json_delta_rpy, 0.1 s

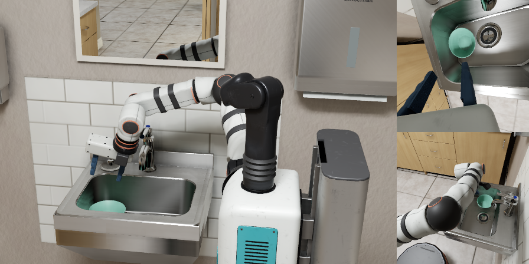R 449 -410 192, 29 -24 -93, -96 -14 -26, 64. Camera 41 1059 967, 11 -91 -39, -99 -13 1

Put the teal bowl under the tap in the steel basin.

{"arm": {"position": {"x": -1.7, "y": -0.2, "z": -3.5}, "rotation": {"roll": -0.7, "pitch": 0.1, "yaw": -4.1}, "grip": 0.56}}
